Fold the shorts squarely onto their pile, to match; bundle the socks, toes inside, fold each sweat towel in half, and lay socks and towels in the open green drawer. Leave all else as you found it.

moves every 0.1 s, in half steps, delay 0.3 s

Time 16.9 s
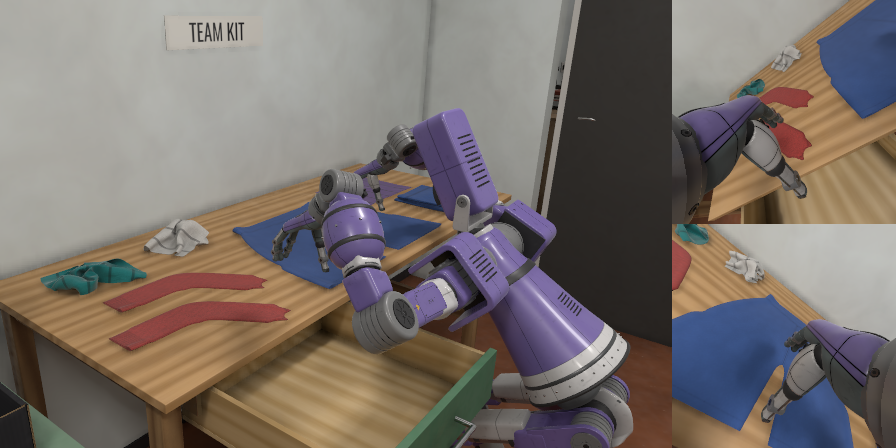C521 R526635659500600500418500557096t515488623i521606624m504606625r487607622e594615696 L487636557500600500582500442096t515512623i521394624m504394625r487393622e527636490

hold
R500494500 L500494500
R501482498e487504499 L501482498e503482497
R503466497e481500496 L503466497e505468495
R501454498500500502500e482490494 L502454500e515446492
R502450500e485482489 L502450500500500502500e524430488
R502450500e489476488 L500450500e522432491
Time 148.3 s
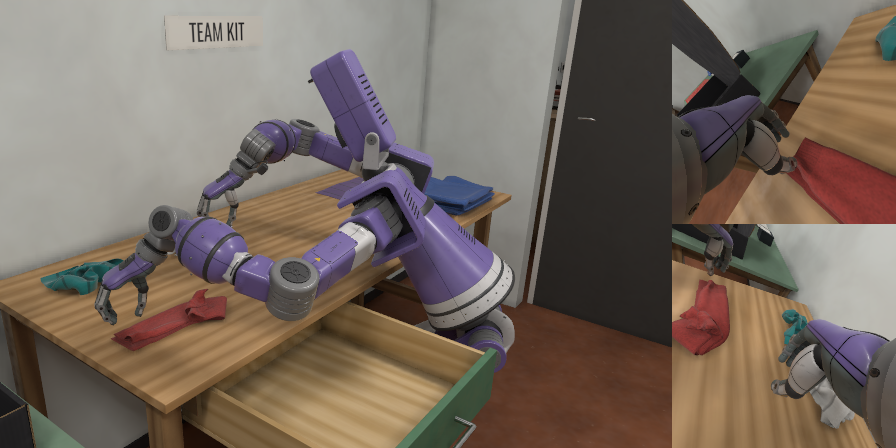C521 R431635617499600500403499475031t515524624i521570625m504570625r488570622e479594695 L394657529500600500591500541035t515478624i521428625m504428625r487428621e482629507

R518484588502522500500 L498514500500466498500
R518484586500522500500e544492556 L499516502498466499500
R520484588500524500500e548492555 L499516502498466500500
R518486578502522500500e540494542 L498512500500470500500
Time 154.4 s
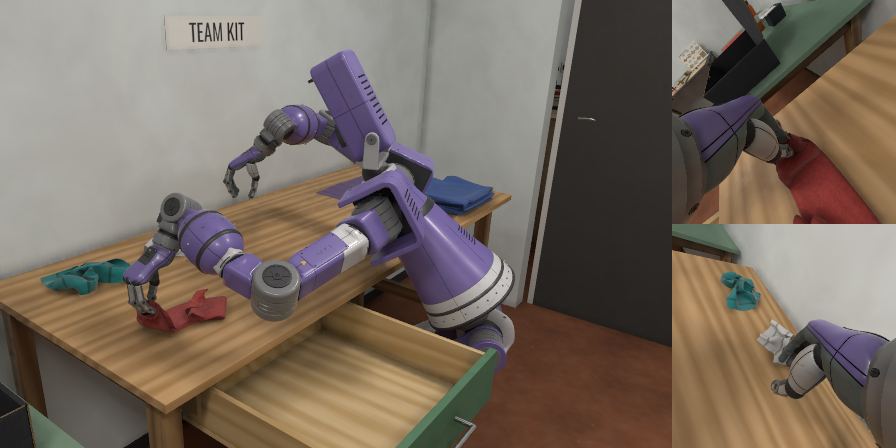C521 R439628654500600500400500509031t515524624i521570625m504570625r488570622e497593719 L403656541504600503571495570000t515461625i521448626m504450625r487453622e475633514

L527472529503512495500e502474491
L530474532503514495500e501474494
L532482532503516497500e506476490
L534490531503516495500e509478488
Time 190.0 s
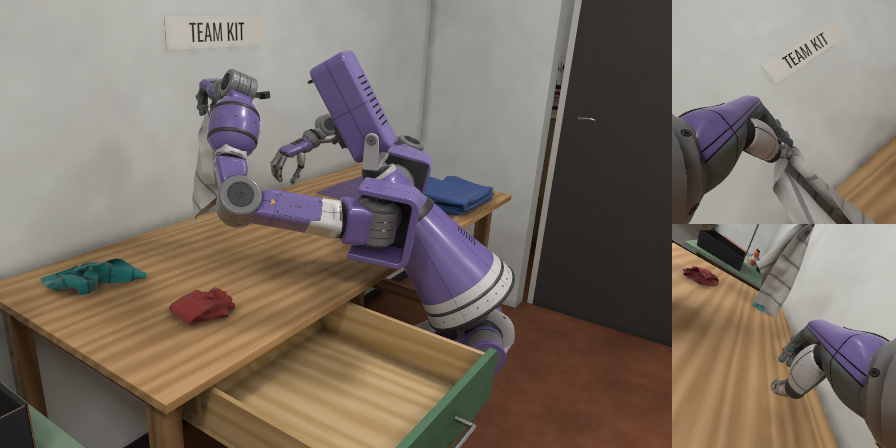C521 R465632707475596489417473451031t515524624i521570625m504570625r488570622e564616740 L420570649465579550546561436000t514460625i521447627m503448626r487453622e451603558

R485494460520480524500 L500496510500488500500
R485494460520478526500 L500494510500488500500
R485494462520478526500 L498494511500490500500
R485494462518480525500 L498496511500490500500
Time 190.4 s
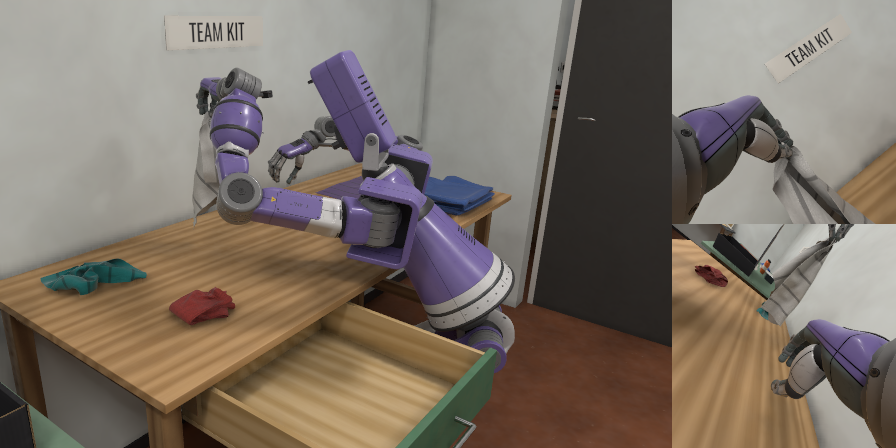C521 R462631701463593496428469439031t515524624i521570625m504570625r488570622e563615741 L420569650462579548549562439000t514460625i521447627m503448626r487453622e451601560

R485494460518480525500 L500496508500488500500
R485494462520478524500 L500496508500488500500
R485494462520478526500 L500494510500490502500
R485494462520478526500 L498496511500490500500
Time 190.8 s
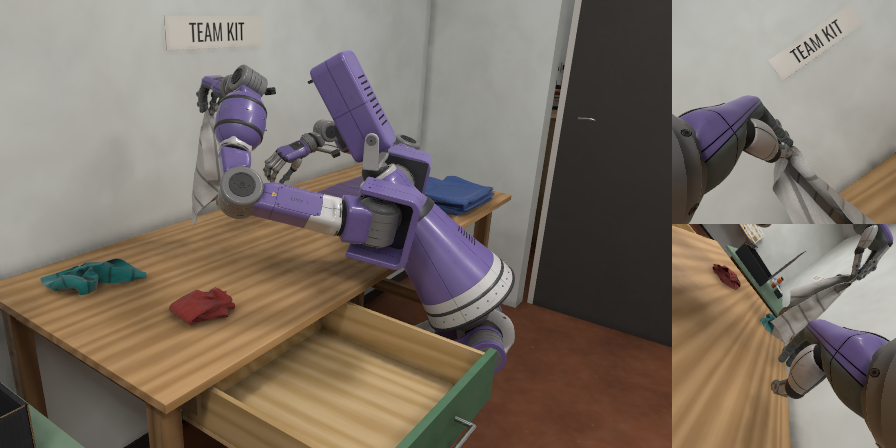C521 R458629693447585502444467424031t515524624i521570625m504570625r488570622e561615741 L419568652458579545554561443000t514460625i521447627m503448626r487453622e451598563

R485496462518480525500 L500496510500490500500
R485496462518480525500 L500494510500488500500
R485496462520478524500 L500496508500488500500
R485494462520478524500 L500496510500490500500
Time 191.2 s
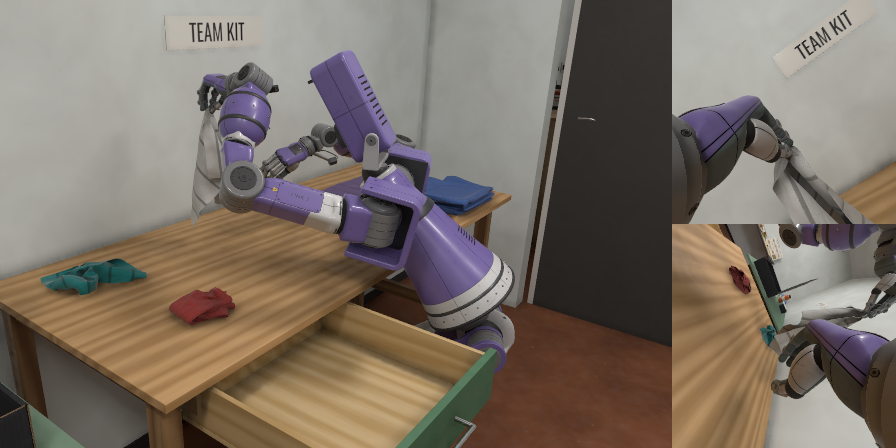C521 R455628686432573504463470412031t515524624i521570625m504570625r488570622e557615742 L419567654455579542558562447000t513460625i521447627m503448626r487453622e452596566

R485496462520480524500 L498496511500490502500
R484496465518480527500 L498494509500490502500
R483496463518478527500e471494500 L498496511500488500500
R484496465520478524500e470492503 L500496510500488500500
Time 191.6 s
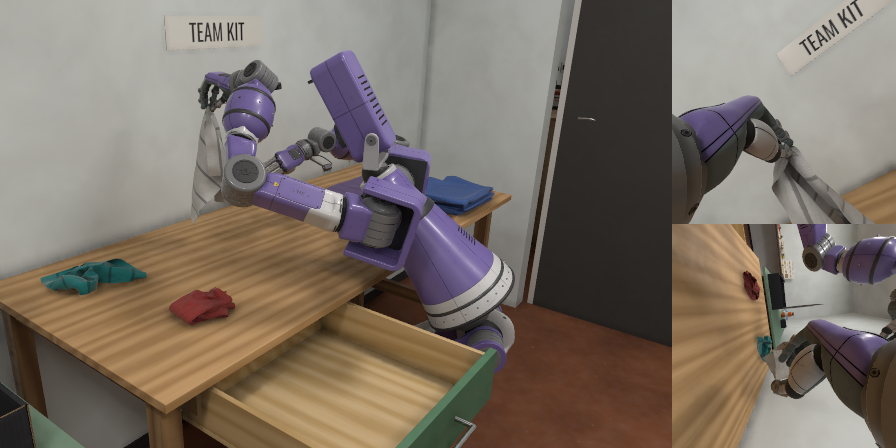C521 R451626678420560502482479404031t515524624i521570625m504570625r488570622e551614742 L419566656451579538562562452000t513460625i521447627m503448626r487453622e452594569

R484496465520480524500 L500494510500488500500
R484496465520480524500 L500496508498490500500
R487496470515482519500 L500496508498492500500
R491498479511488514500 L499498506500494500500
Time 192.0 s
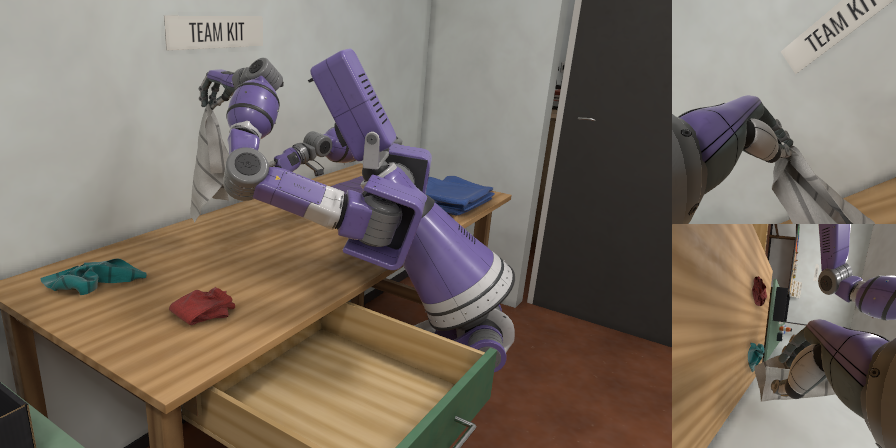C521 R447624669409542496502493400031t515524624i521570625m504570625r488570622e545614742 L419565658448579533566562458000t513460625i521447627m503448626r487453622e453591573

R495500489506494509500
hold
hold
hold
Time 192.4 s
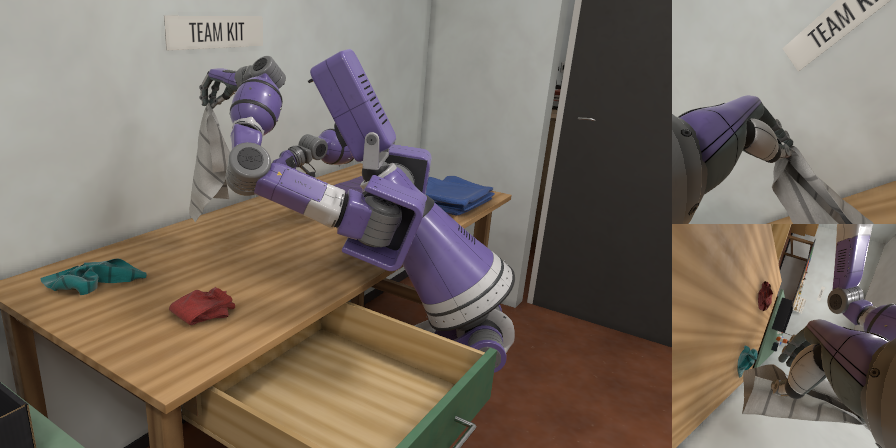C521 R445624665406534491509500400031t515524624i521570625m504570625r488570622e541614742 L418565659447579531568562460000t513460625i521447627m503447626r487453622e454589575

hold
hold
hold
hold
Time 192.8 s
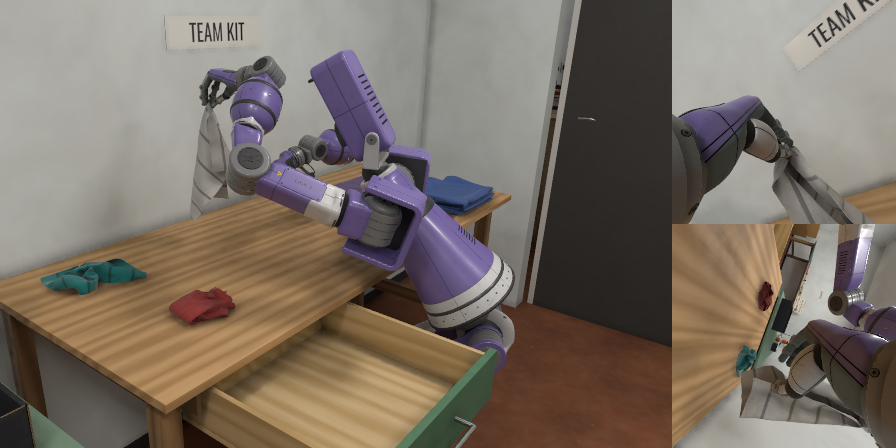C521 R445624665406534491510500400031t515524624i521570625m504570625r488570622e541614742 L418565659447579531568562460000t513460625i521447627m503447626r487453622e454589575

hold
hold
hold
hold
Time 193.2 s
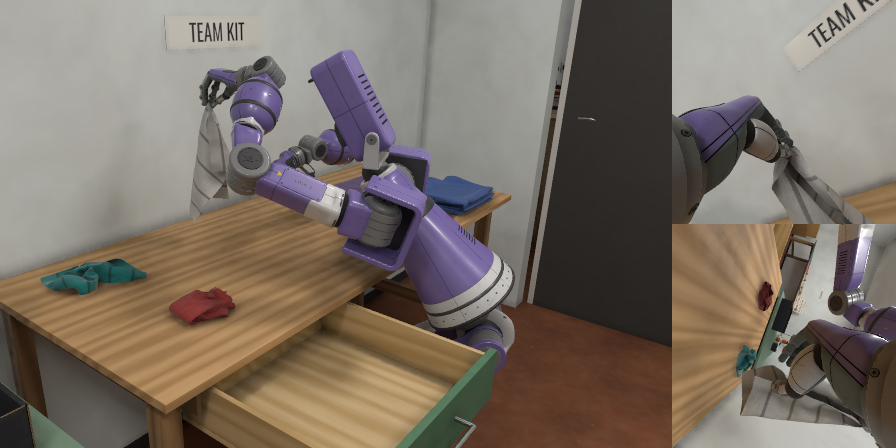C521 R445624665406534491510500400031t515524624i521570625m504570625r488570622e541614742 L418565659447579531568562460000t513460625i521447627m503447626r487453622e454589575

hold
hold
hold
hold
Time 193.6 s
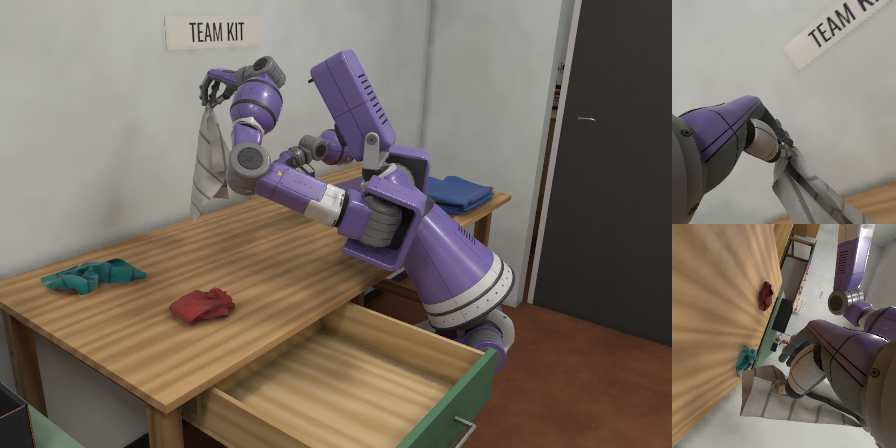C521 R445624665406534491510500400031t515524624i521570625m504570625r488570622e541614742 L418565659447579531568562460000t513460625i521447627m503447626r487453622e454589575

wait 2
R492502500
R483506498
R472512496
R466516496
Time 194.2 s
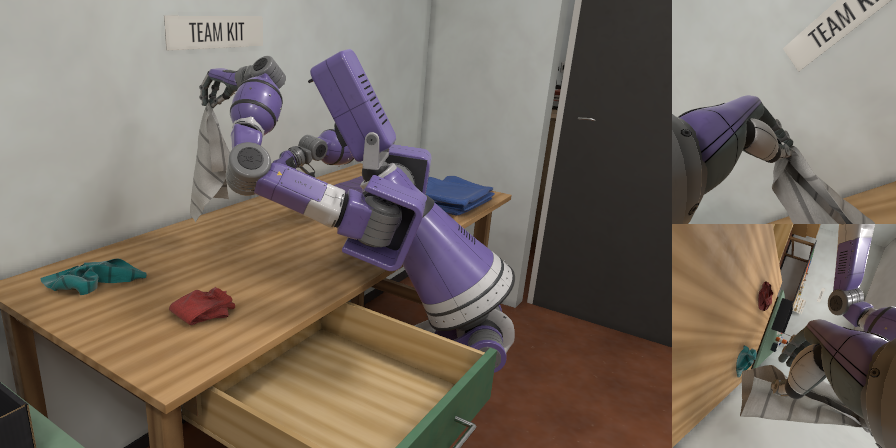C521 R445624665406534491510500400031t515524624i521570625m504570625r488570622e540614742 L418565659447579531568562460000t513460625i521447627m503447626r487453622e454589575

R464516494
R462516494
R462516494
R462516494e465498492
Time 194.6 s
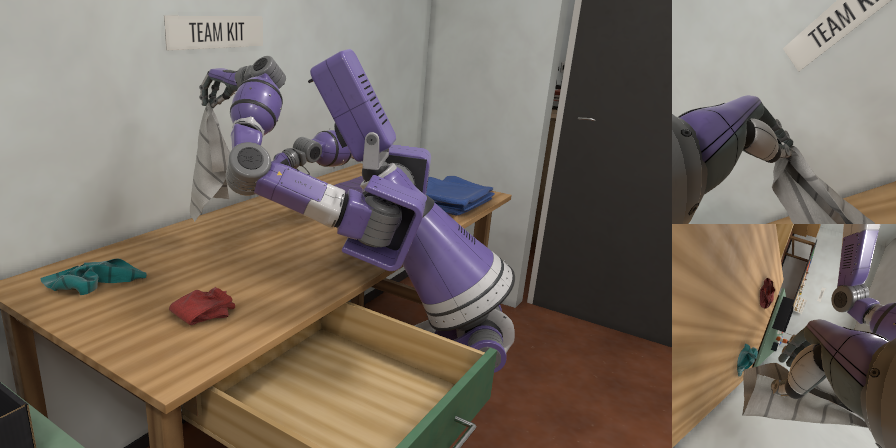C521 R439626664406534491510500400031t515524624i521570625m504570625r488570622e534615741 L418565659447579531568562460000t513460625i521447627m503447626r487453622e454589575

R462516494
R464514494
R470512495
R479510497
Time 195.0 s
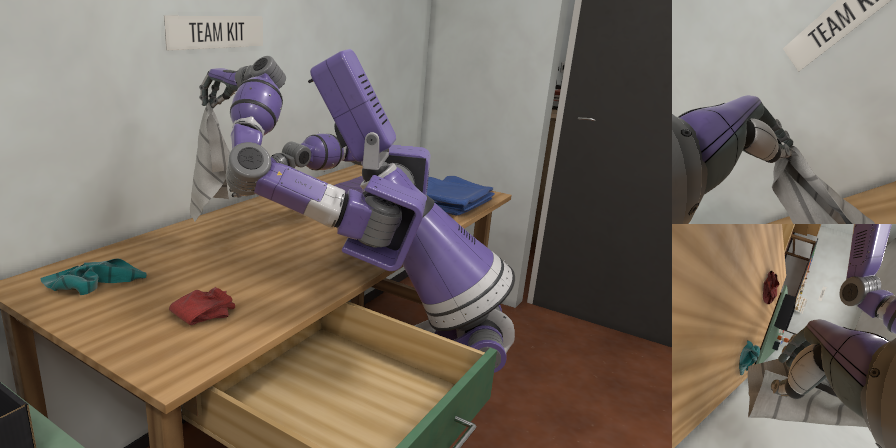C521 R430630663406534491510500400031t515524624i521570625m504570625r488570622e527615739 L418565659447579531568562460000t513460625i521447627m503447626r487453622e454589575

R489506498
R496502501
hold
hold
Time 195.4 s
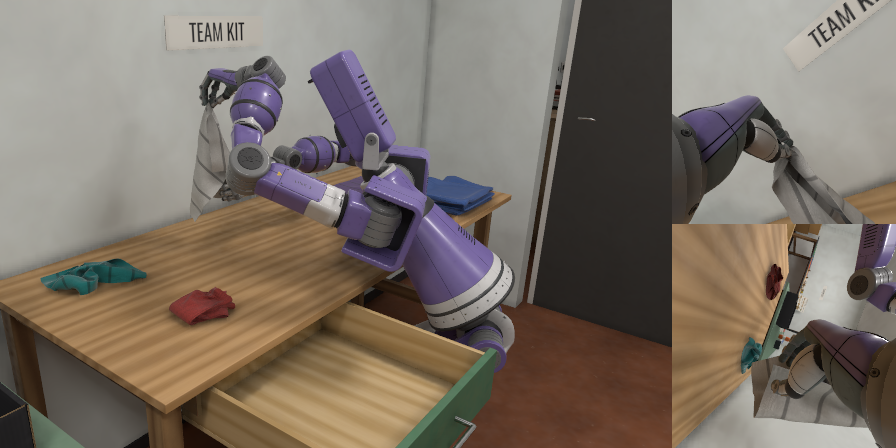C521 R425632662406534491510500400031t515524624i521570625m504570625r488570622e522616738 L418565659447579531568562460000t513460625i521447627m503447626r487453622e454589575

hold
Rt500502500i500497500m500497500r500496500
Rt500504500i500495500m500496500r500494500
Ri500495500m500496500r500494500
Rt500503500i500495500m500496500r500494500
Rt500503500i500495500m500496500r500494500
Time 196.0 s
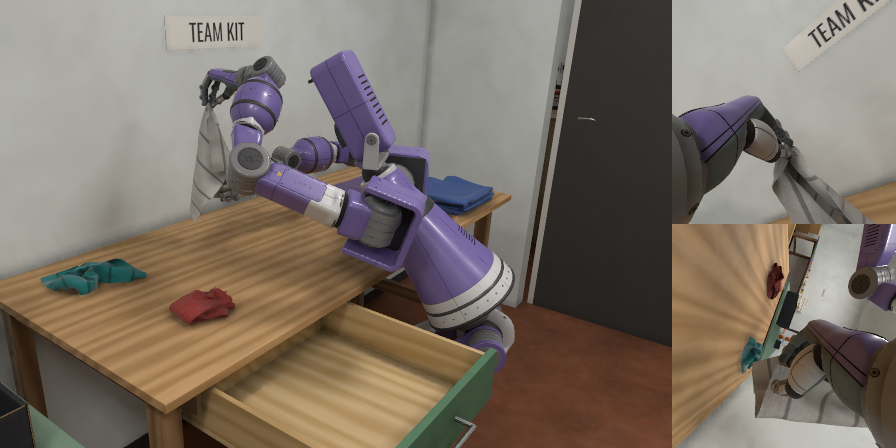C521 R425632662406534491510500400027t515525624i521567625m504568625r488567622e522616738 L418565659447579531568562460000t513460625i521447627m503447626r487453622e454589575

Rt500503500i500495500m500496500r500494500
Rt499504500i500495500m500495500r500494500
Rt499504500i500495500m500496500r500494500
Rt500504500i500495500m500495500r500494500
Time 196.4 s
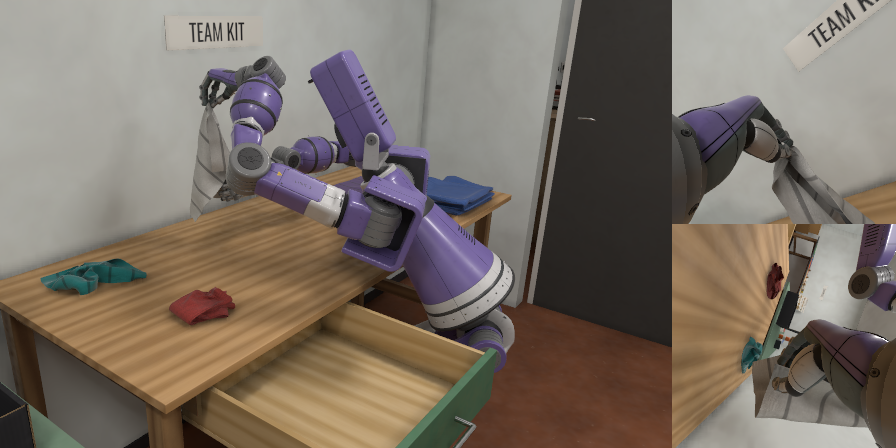C521 R425632662406534491510500400019t516529624i521562625m504564625r487560622e522616738 L418565659447579531568562460000t513460625i521447627m503447626r487453622e454589575

Rt500504500i500494500m500495500r500495499
Rt500504500i500494500m500495500
Rt500504500i500494499m500495500r500495500
Rt500504500i500494498m500495500
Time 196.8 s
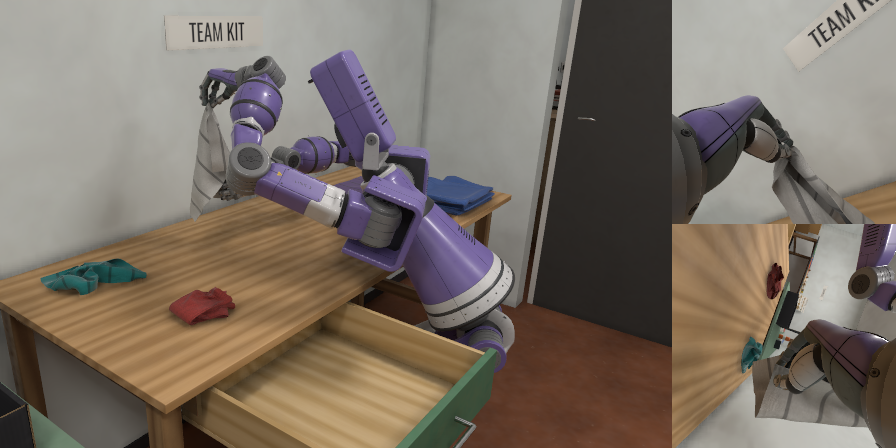C521 R425632662406534491510500400007t515534624i521555626m504557625r487552622e522616738 L418565659447579531568562460000t513460625i521447627m503447626r487453622e454589575

Rt500504500m500495500
Rt500505500i500496499m500495500
Rt500506500m500495500
Rt500508500
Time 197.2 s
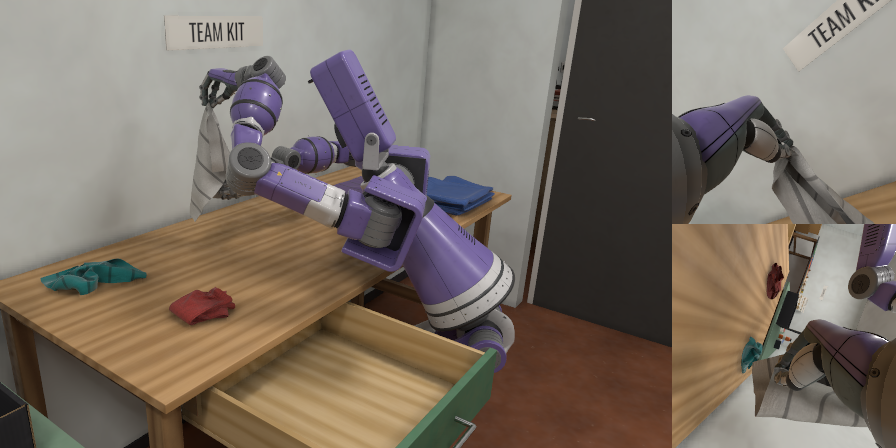C521 R425632662406534491510500400000t515536625i521550625m504552625r487548622e522616738 L418565659447579531568562460000t513460625i521447627m503447626r487453622e454589575

Rt501511497i499495498m500497498
Rt503525490i498487494m501492495
Rt505536482i497480490m501488493
Rt506538480i497478489m501487493
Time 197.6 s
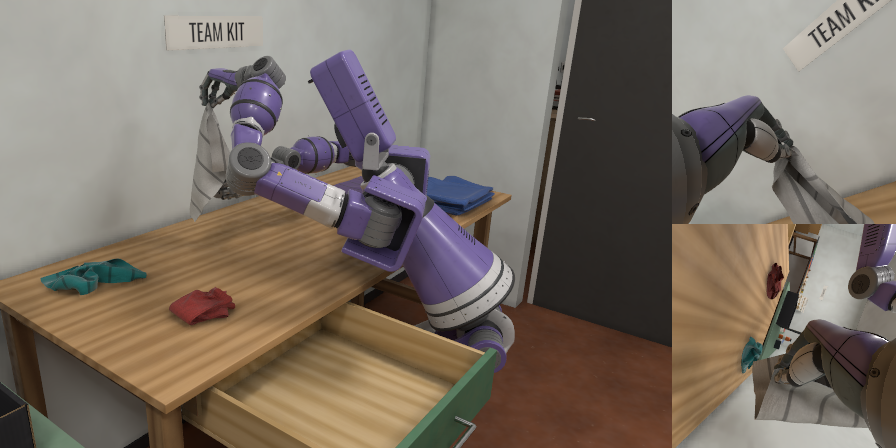C521 R425632662406534491510500400000t514537626i522550626m504549627r487547622e522616738 L418565659447579531568562460000t513460625i521447627m503447626r487453622e454589575

Rt506537481
hold
Ri497483491
hold
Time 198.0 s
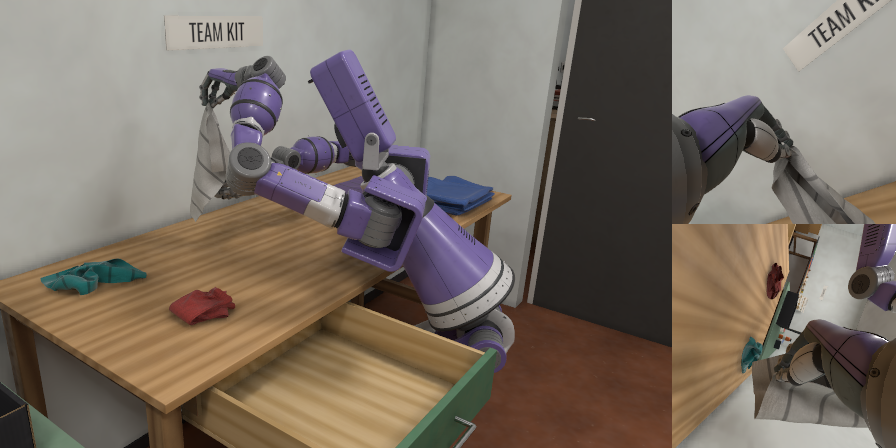C521 R425632662406534491510500400000t513540625i521546624m504550626r487547622e522616738 L418565659447579531568562460000t513460625i521447627m503447626r487453622e454589575

hold
hold
hold
hold
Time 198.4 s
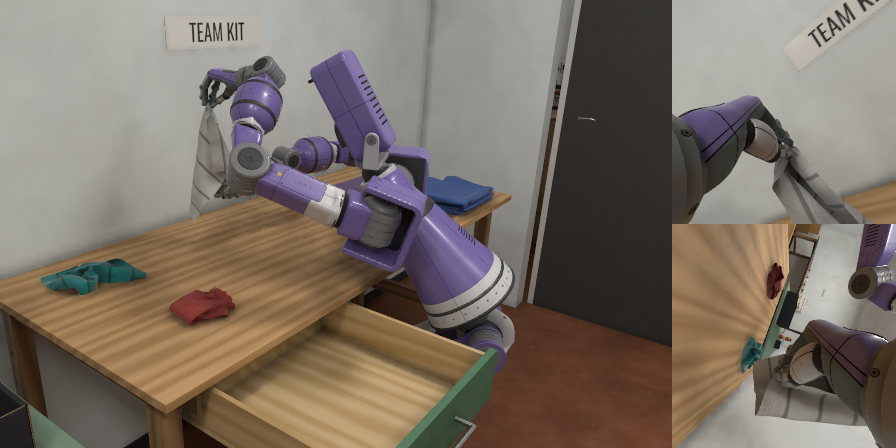C521 R425632662406534491510500400000t512540625i521545624m503550626r487547622e522616738 L418565659447579531568562460000t513460625i521447627m503447626r487453622e454589575

hold
hold
hold
hold
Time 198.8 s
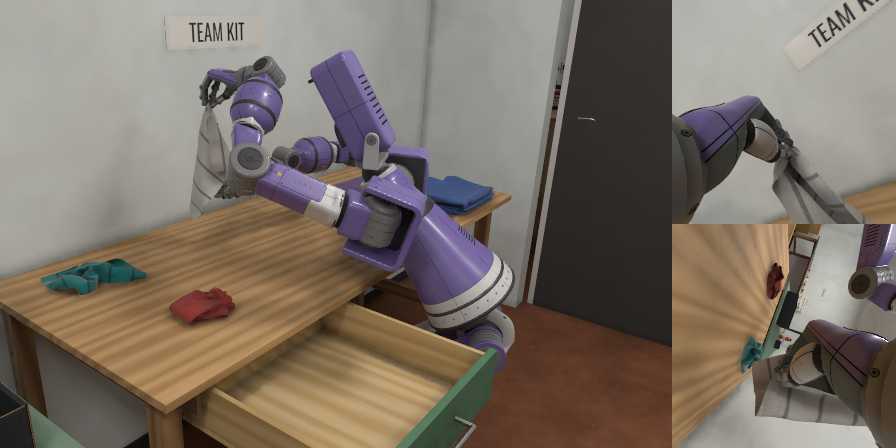C521 R425632662406534491510500400000t512540625i521545624m503550626r487547622e522616738 L418565659447579531568562460000t513460625i521447627m503447626r487453622e454589575

hold
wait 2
R502496510503500493500 L494502491500506498500
R506492519505498487500 L486506483498512499500
R513486528507498478500 L477512472497518497500
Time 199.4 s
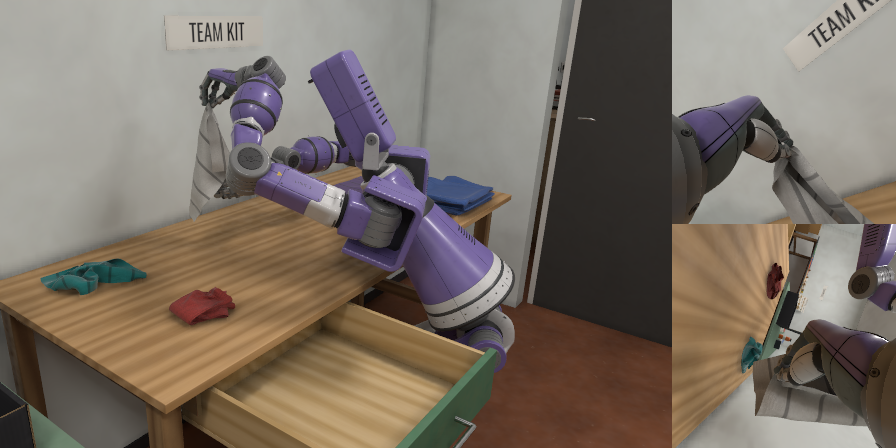C521 R425632662406534491510500400000t512540625i521545624m503550626r487547622e522616738 L418565659447579531568562460000t513460625i521447627m503447626r487453622e454589575

R516482535508498472500 L472516466497524495500
R517478537510496471500 L471518464495526495500
R517478537509496469500 L469520464495528495500
R514478534509496469500 L472520469495526495500
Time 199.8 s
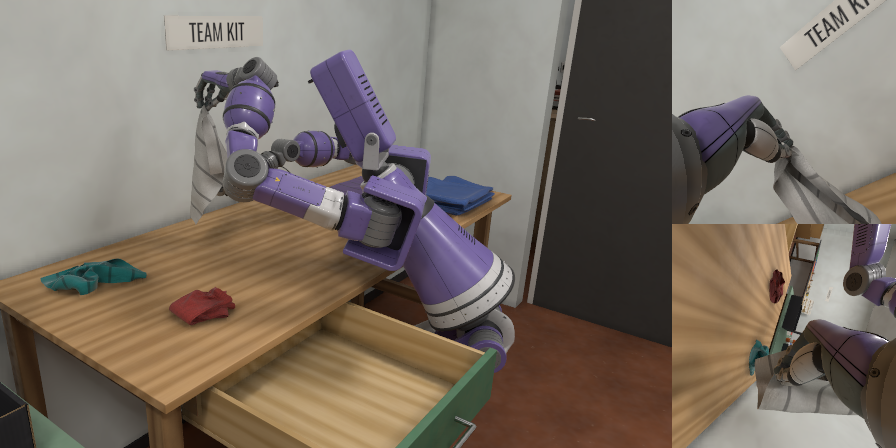C521 R427630668412547492511503401000t512540625i521545624m503550626r487547622e524613738 L415567654453581536564559451000t513460625i521447627m503448626r487453622e452594569

R514476534509498469500e484470493 L472522469497526495500
R511476530511498469500 L475524473495528495500
R511474528511498469500 L477526472494528493500
R508474525509496469500 L478528476494528493500
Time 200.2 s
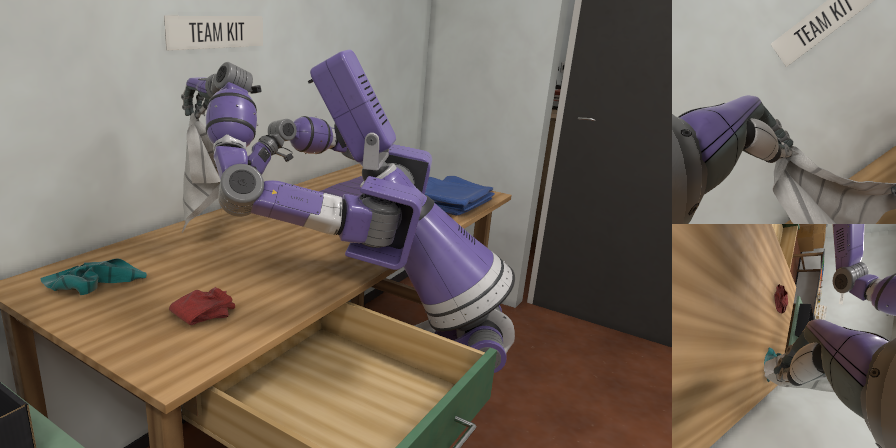C521 R431626675425566493515507401000t512540625i521545624m503550627r487547622e522609737 L409572648463583541555555437000t514460625i521447627m503448626r487453622e451599562

R505472523509496469500 L479528478493528496500
R503474520510498471500 L481528482491526496500
R504472518510498471500 L482530484489528496500
R504470516510498471500 L484532485487530497500
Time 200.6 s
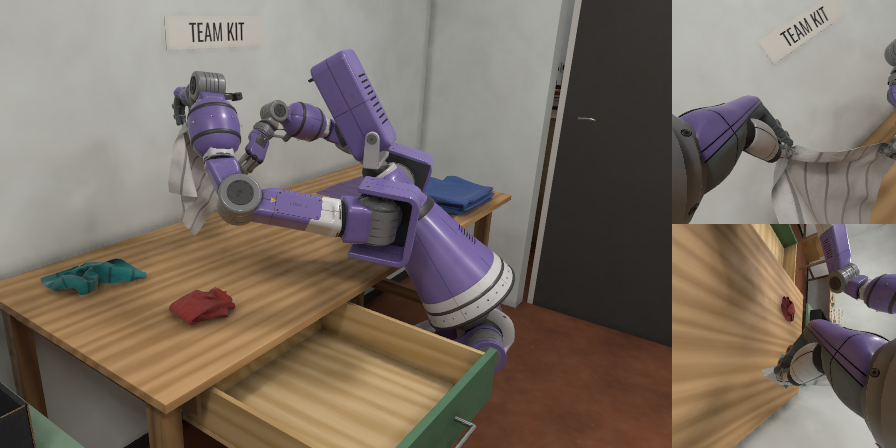C521 R434621681441581496520510403000t512540625i521545624m503550627r487547622e516603734 L405577642475587544542550425000t514460625i521447627m503448626r487453622e451603560

R502470516510498473500e464460467 L485534487487528497500
R502466516512498471500 L485536487487528497500
R501464514512498471500 L485538487487528499500
R500464510510496471500 L485538489485530499500
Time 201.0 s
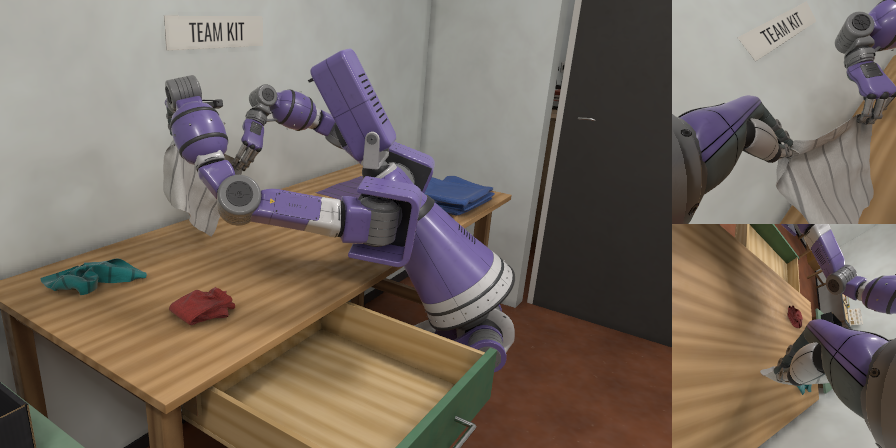C521 R435615684459591501524512404000t512541625i521545624m503550627r487547622e508596728 L402584639486591540527542413000t514460625i521447626m503448626r487453622e450603564

R498464511510496473500 L485542489485530497500
R498462511510498473500 L488544493487530497500
R497464507510498473500e458462434 L490542494487528499500
R498474499508496473500e469450427 L493536496489522498500
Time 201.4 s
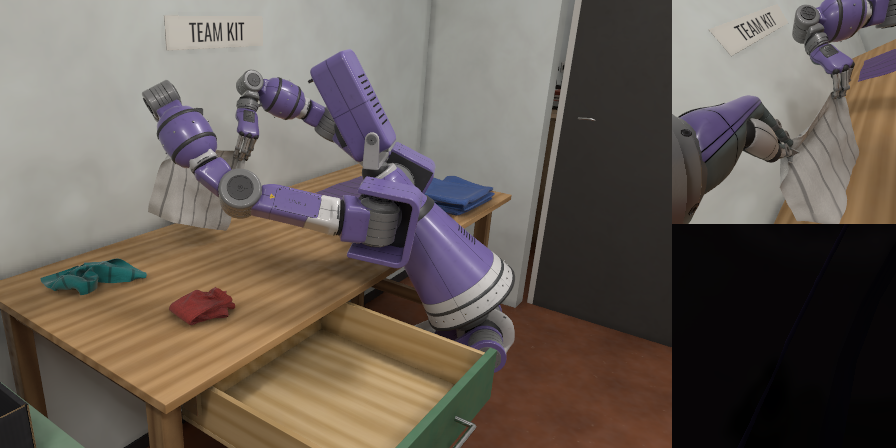C521 R436608687479597507529513405000t512541625i521545624m503550627r487547622e499589718 L399593636496594533508533406000t514460625i521447627m503448626r487453622e451600570

R498478500506498482500e491440434 L497526497492516500500
R499482504e501456459 L500516498496508499500
hold
L500500500498500500500
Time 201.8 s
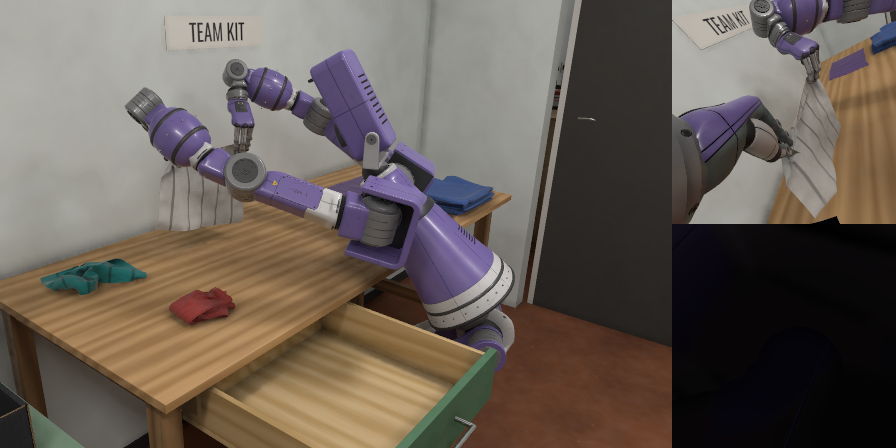C521 R436602688496599512534513407000t512541625i521545624m503550627r487548622e492579704 L398601635502596527492527404000t514460625i521447627m503448626r487453622e453593579

hold
hold
R500500502
hold
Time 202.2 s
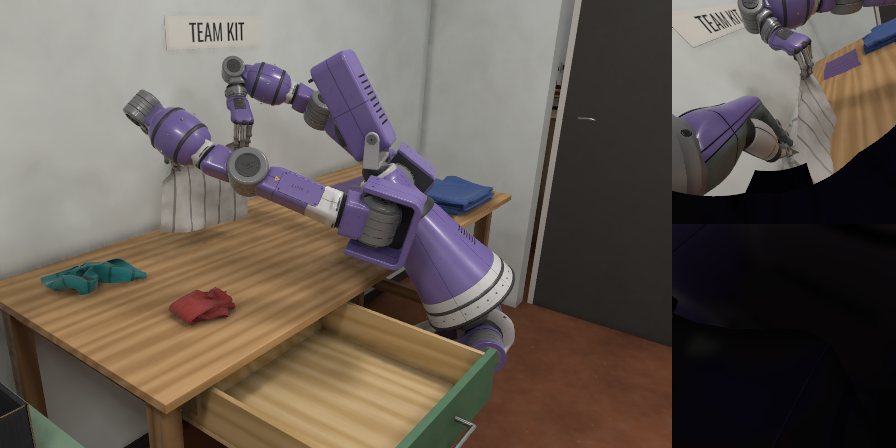C521 R436601689496599513533513407000t512541625i521545624m503550627r487548622e493576702 L398601635503597526491526404000t514460625i521447627m503448626r487453622e454592581

hold
R501512498507502503500 L500512498
R505526495513504503500 L503524497500502500500
R510540491518504506500e527504539 L507540494498504500500
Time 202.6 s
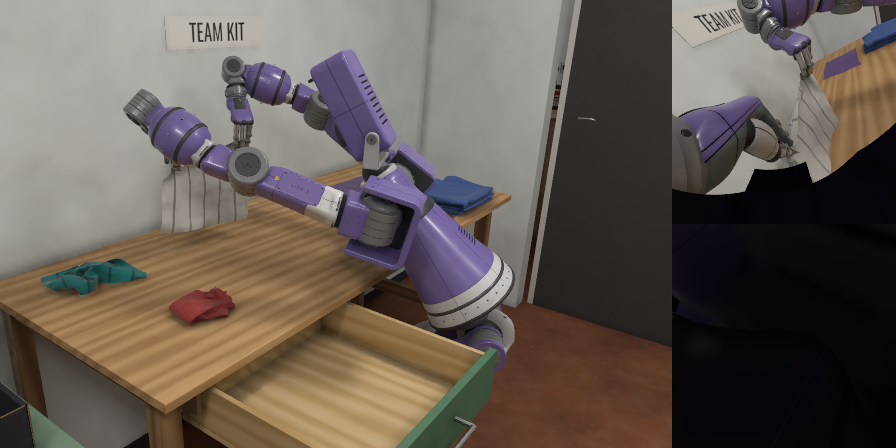C521 R436601689496599513533513407000t512541625i521545624m503550627r487548622e493576702 L398601635503597526491526404000t514460625i521447627m503448626r487453622e454592581

R514550489522506507500e529514545 L510548491498504500500
R517554486525506509500e526516541 L514554489498504500500
R519556483525506509500e521518536 L517554486498504500500
R525552482516504507500e516524535 L523552482498506500500
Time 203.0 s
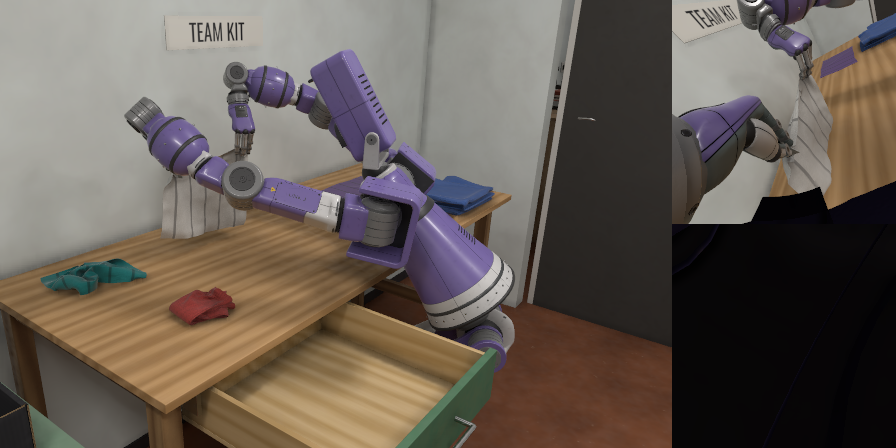C521 R437608687493597525530526408000t512541625i521545624m503550627r487548622e498577709 L399608634503597525489525404000t514460625i521447627m503448626r487453622e450603574

R528550481e512532534 L527548482498508500500
R530546481502500500500e509536531 L530546479496508499500e503546458
R532544478502500500500 L532544478496508499500e505542458
R533540476 L533542476496508499500
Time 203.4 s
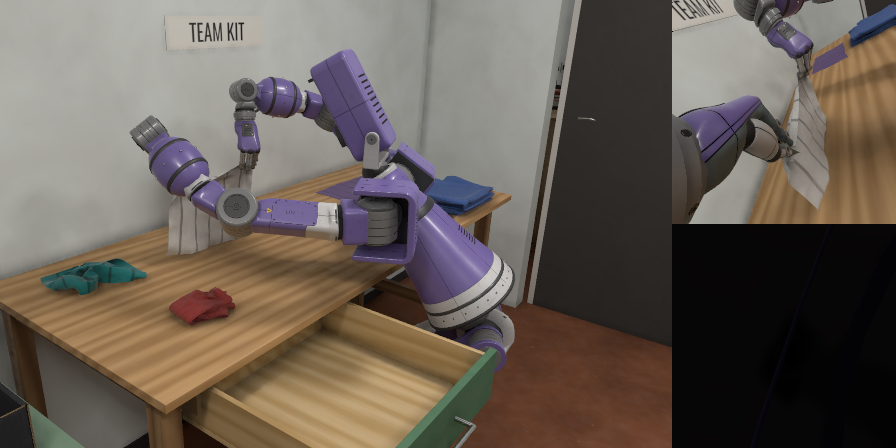C521 R443620684489592537526539411000t512541625i521545624m503550627r487548622e501582717 L405620631503597523484523404000t514460625i521447627m503448626r487453622e449616566

R537538475 L535538473498508500500
R537538475500500500500e509526521 L537536473498506500500
R537538475e506528519 L537536473496506501500
R535538475502500500500 L535536473496508499500
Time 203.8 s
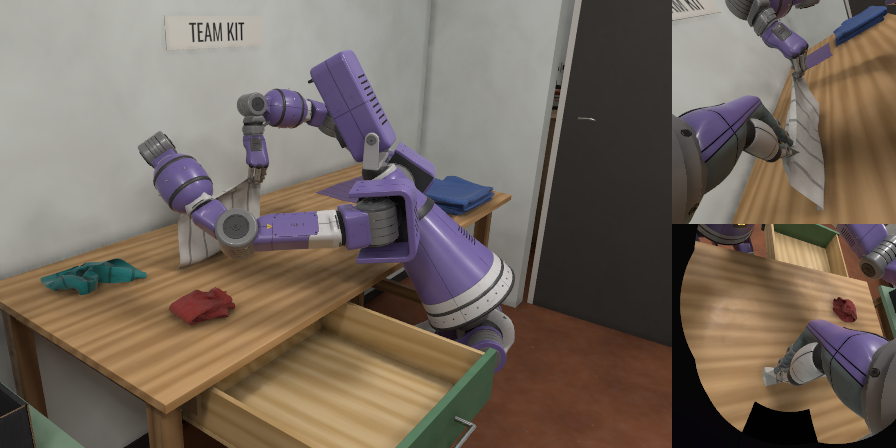C521 R449628679489592538526540412000t512541625i521545624m503550627r487548622e504587721 L411628626504598520480521404000t514460625i521447627m503448626r487453622e450625557

R537538475 L537538473496508499500
R535538475 L535538473496506499500
R533540476 L533538474496506501500
R533542476 L531540476496508501500
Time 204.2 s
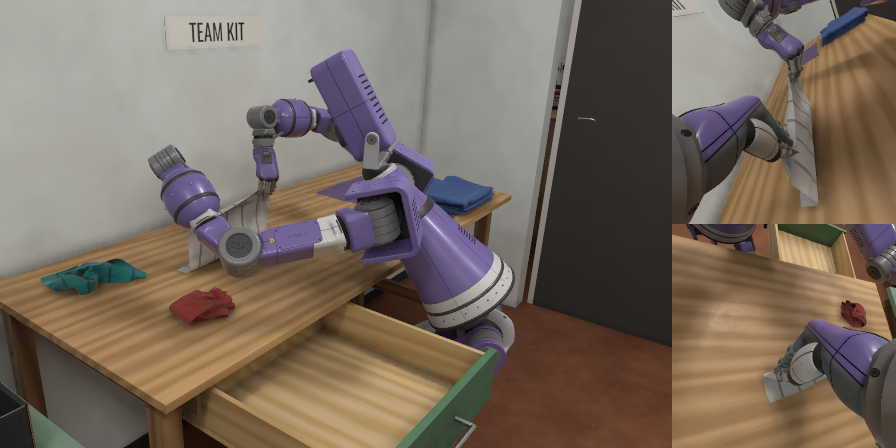C521 R457636674488591539526541413000t512541625i521545624m503550627r487548622e505591725 L419636621504598518475518405000t514460625i521447627m503448626r487453622e453632550

R536542477 L533542476496508501500
R534540478e505504505 L533540476496508501500
R533542476 L533542476496506501500
R533542476 L533542476496506499500
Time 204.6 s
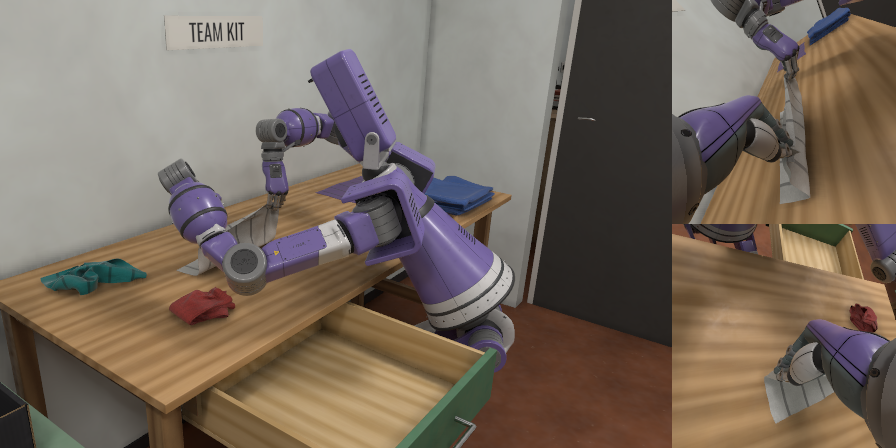C521 R464644669488591539526541412000t512541625i521545624m503550627r487548622e506594726 L426644616504599515471515406000t514460625i521447627m503448626r487453622e457638543

R533542476 L533542474494508499500
R534542478 L531540476494508501500
R534542478 L533542476496506501500
R534542478 L533540476496506501500
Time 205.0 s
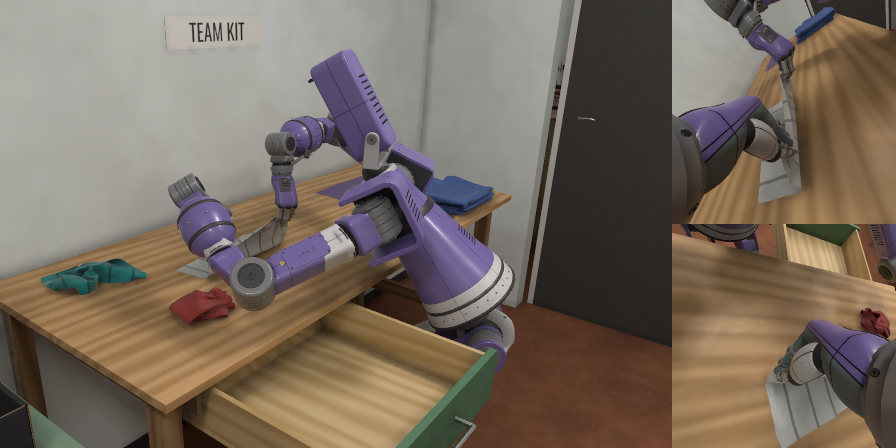C521 R471653664488591539526541412000t512541625i521545624m503550627r487548622e506596727 L433652611504599512466512407000t514460625i521447627m503448626r487453622e462643536

R533540476498502499500 L533540476494508501500
R533540476496500499500 L531540476495508503500
R532540478496500499500e493508497 L531540476495508503500
R527532484e493508497 L526532480496506501500
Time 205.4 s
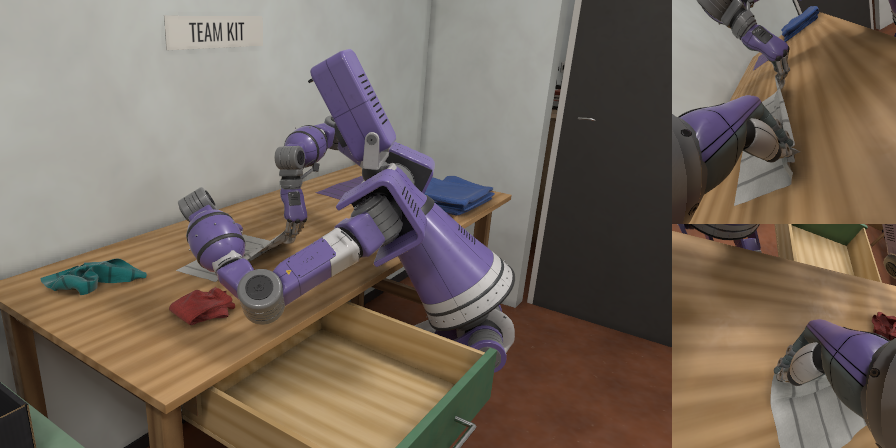C521 R478661659489592539526540412000t512541625i521545624m503550627r487548622e504599727 L440661606503600508462509408000t515460625i521447627m503448626r487453622e467647530

R520522487498500499500e496506499 L517524486496504501500
R511512493e498506499 L509514494e508498490
Le503492495
hold
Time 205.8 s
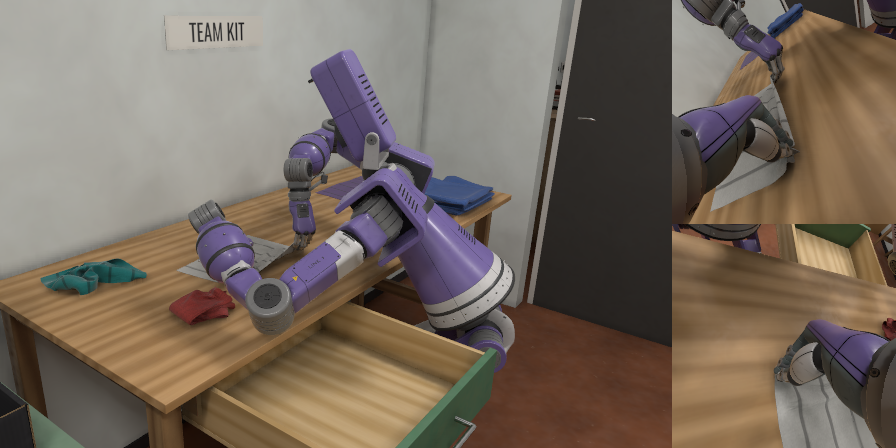C521 R483668655489592536526538411000t512541625i521545624m503550627r487549622e503601726 L445668602502600505458506410000t515460625i521447627m503448626r487453622e472650526

hold
Rt507535482 Lt505465482
Rt505524489i499493496m501494495r500504500 Lt503476488i498515493m501505496r500495500
Rt503501497i501510501m501508498r500510500 Lt501498497i500497499m501492499r500490500
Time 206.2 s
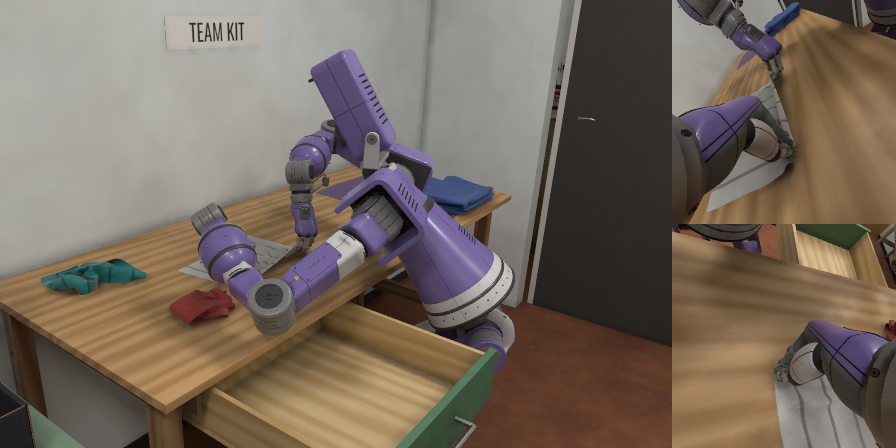C521 R484668654489593536526538411000t512541625i521545624m503550627r487549622e503601726 L446668601502600505457505410000t515460625i521447627m503448626r487453622e472649525

Rt502484500i500518502m501516499r500518500 Lt501514500i500488499m501486500r500483500
Rt502482500i499520502m501514499r501515500 Lt501518501i502484500m501485500
Rt502482501i498519500m500513500r501509499 Lt500517501i501486499m501489500r500492499
Rt501494500i499509500m500506500r500505499 Lt500507500i500494500m500495500r500493500
Rt500499500i500503500m500502500 Lt500501500i500500499m500499500r500495500
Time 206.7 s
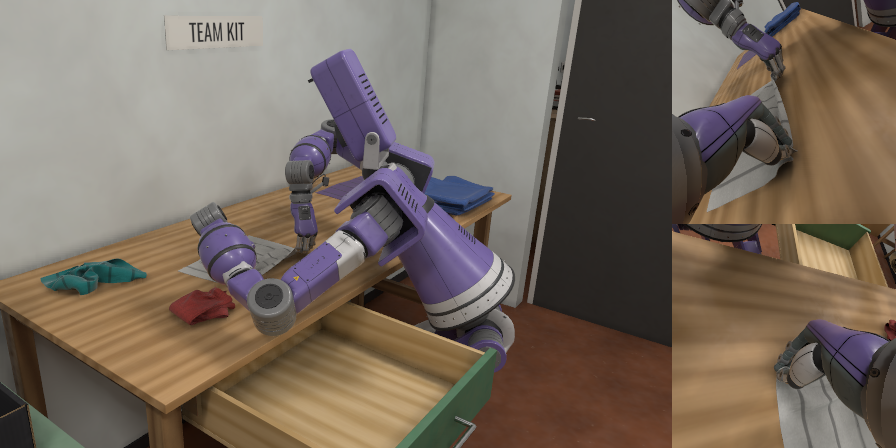C521 R484668655489593536526538411010t514534624i522557625m504561625r487562623e503601726 L446669601502600505457505410011t515465624i521440626m504438625r487440622e472649525

Li500501500
Rt500501500i500499500
hold
hold
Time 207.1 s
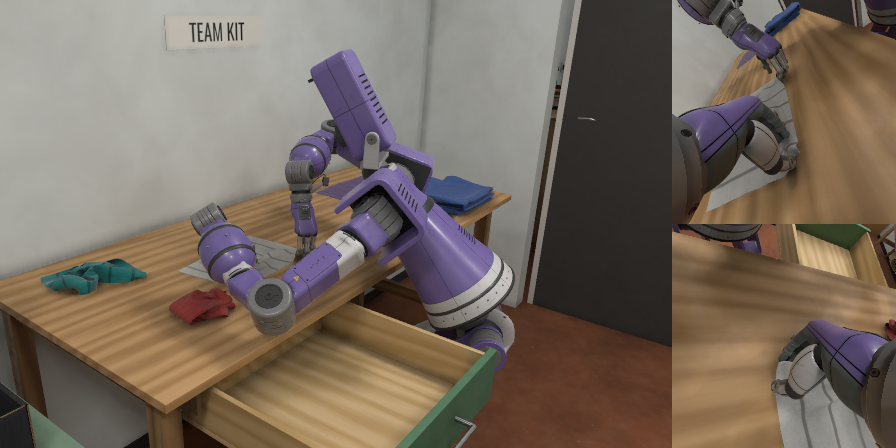C521 R484668655489593536526538411031t515524624i521570625m504569625r487569622e503601726 L446669601502600505457505410030t515476624i521431625m504430625r487431622e472649525

L500498498
R504492499498502499500 L501490498
R510482498493504497500 L501480496
R513466501489508498500 L503466493500500498500
R513456505487510497500 L506458490500496498500
R511452512485516497500 L507454488502492500500
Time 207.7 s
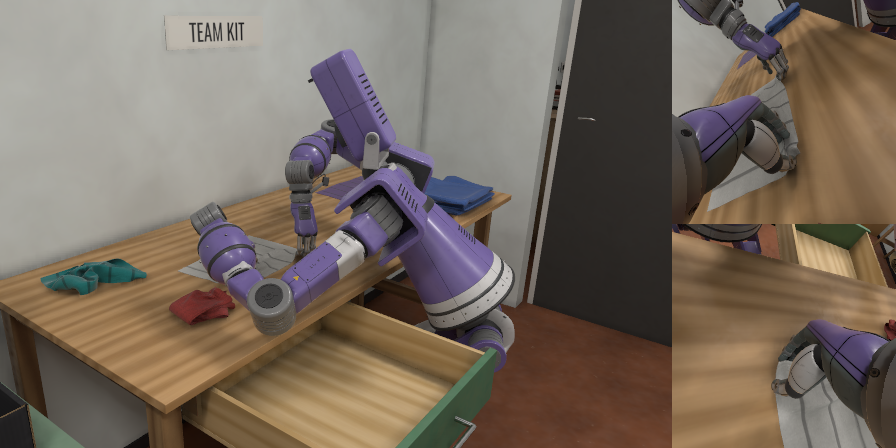C521 R485666654491593534525536410030t515524624i521569625m504569625r487570622e504601727 L446666601502600505457505410030t515476625i521431625m504431625r487430622e472648525

R508454517485520497500 L509456486500488500500
R503454524487520497500 L509460486500486500500
R503458530487518497500 L509464488500488500500
R500460535487518499500 L509468486500488500500
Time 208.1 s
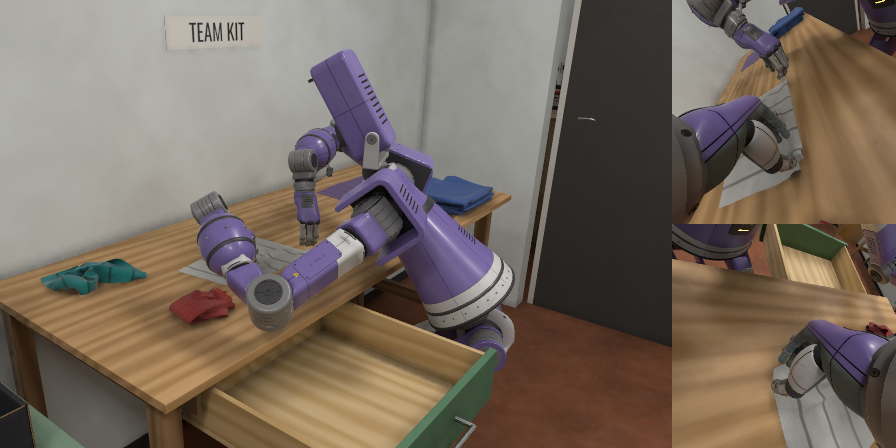C521 R487658656494596526517527405030t515524624i521569625m504569625r487570622e514601733 L447659599502600505461506408030t515476625i521431625m504431625r487430622e471644522

R496464536489518498500 L509472488500488500500
R495474532491514498500 L508480490500492498500
R495482524494510499500 L506486492500494498500
R497490513 L503494495
